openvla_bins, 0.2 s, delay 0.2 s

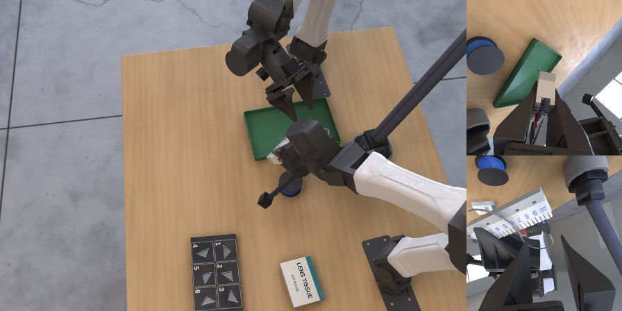R 150 -97 1188, 59 79 14, 74 -60 29, 45. L 99 1 1186, -23 -24 94, -53 -78 -32, 19. Camera 1169, -2 -49 -87

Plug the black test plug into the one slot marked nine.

127 127 128 143 151 136 152 128 128 128 128 128 128 32
